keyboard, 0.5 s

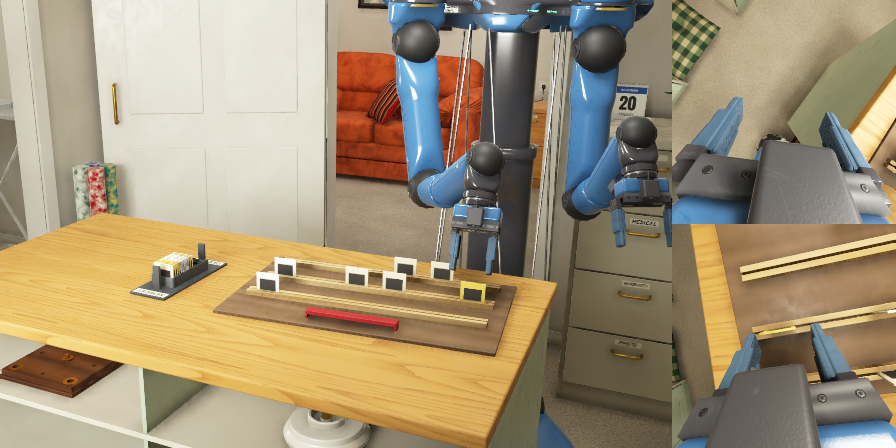R 279 542 1467, -15 90 -41, -94 0 33, 62. L 627 482 1464, 2 88 -48, -100 0 -5, 94. Base. Camera 629, 0 30 96, 100 -1 0

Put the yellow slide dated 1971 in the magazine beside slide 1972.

R> d8 f1 s3
